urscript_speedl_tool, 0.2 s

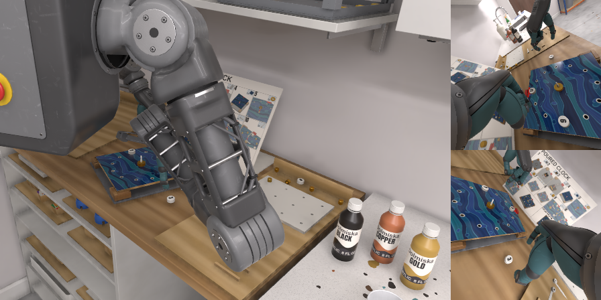R -106 539 892, 9 100 -1, 31 -2 95, 44, tips 15 6 122, 15 84 119, 6 44 74, -10 40 66. L -203 521 1135, 1 100 0, -86 1 51, 0, tips 21 -44 80, 18 -45 124, 7 -44 74, -10 -40 66. Base. Camera 1522, 3 45 89, 100 -6 0

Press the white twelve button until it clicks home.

speedl(in_tool([-0.005, -0.003, 0.097, 0.04, 0.23, 0.07]), a=5) # right
rq_move(174) # right
set_thumb([0.006, 0.033, -0.047]) # right
set_index([0.005, -0.043, -0.027]) # right
set_middle([0.000, 0.000, 0.000]) # right
set_ring([0.000, 0.000, 0.000]) # right
speedl(in_tool([0.000, 0.000, 0.000, 0.00, 0.00, 0.00]), a=5) # left
rq_move(255) # left
set_thumb([0.000, 0.000, 0.000]) # left
set_index([0.000, 0.000, 0.000]) # left
set_middle([0.000, 0.000, 0.000]) # left
set_ring([0.000, 0.000, 0.000]) # left
set_base([0.000, 0.000, 0.00])
